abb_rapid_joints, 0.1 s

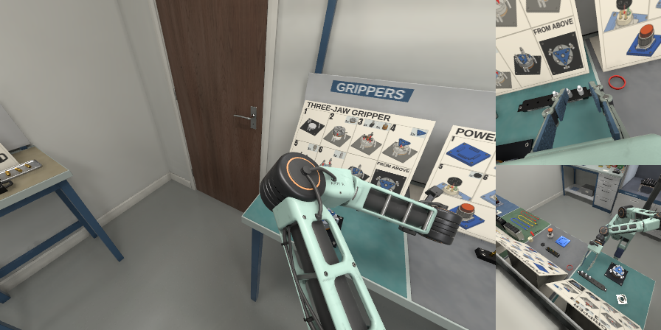R joints -53 65 -80 123 -50 -57 -93, 645 -43 84, 78 -1 -62, 0 -100 1, 50. Torso joints 333. Base. Camera -4 179 605, 70 41 -59, 51 -86 0
MoveAbsJ [-53.3,64.9,-80.2,123.0,-49.8,-56.9,-92.8], vmax, fine, tool0;
g_MoveTo 49.8;
Set_torso [333.2];
Set_base [0.0,0.0,0.0];

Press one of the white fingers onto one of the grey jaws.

MoveAbsJ [-53.4,64.9,-80.3,123.1,-49.9,-56.8,-92.7], vmax, fine, tool0;
Set_base [0.1,0.0,0.0];
